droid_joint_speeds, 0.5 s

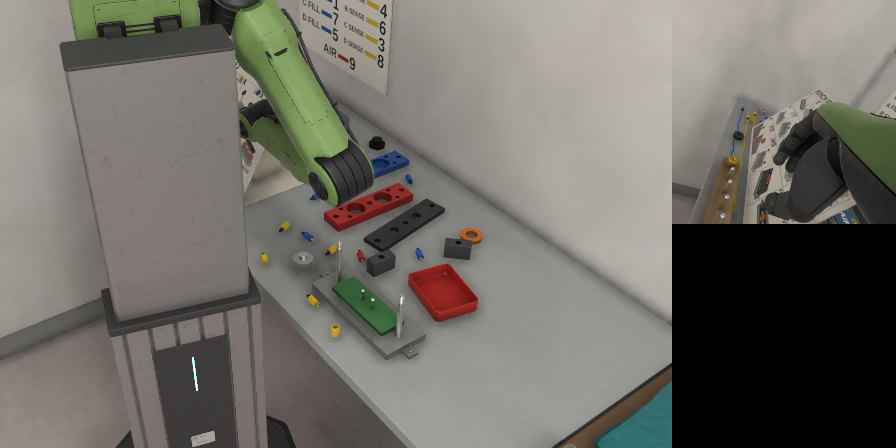R joints -49 19 140 -31 22, 288 -176 205, 36 13 -92, 93 1 36, 30, tips 15 24 124, 23 69 126, 6 70 125, -10 40 67. Torso joints 870. Base. Camera -1156 111 1085, 75 -29 -60, -34 -94 2

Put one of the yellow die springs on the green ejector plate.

[0.00, 0.00, 0.00, 0.00, 0.00, 0.68, 0.000, 0.000, 0.000, 0.000, 0.000, 0.000, 0.000, 0.000, 0.000, 0.000, 0.000, 0.000, 0.000, 0.011, 0.001, 0.404]
